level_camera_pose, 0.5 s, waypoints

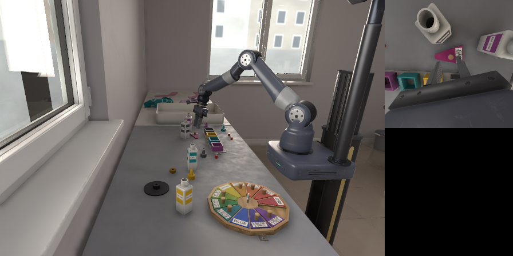R 42 461 1417, -19 98 -8, -39 0 92, 37. Base. Camera 531, 1 32 95, 100 -3 0
R511615604481598492461500592037 B500500500

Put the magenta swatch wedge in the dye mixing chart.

R509628605481598493461499592037
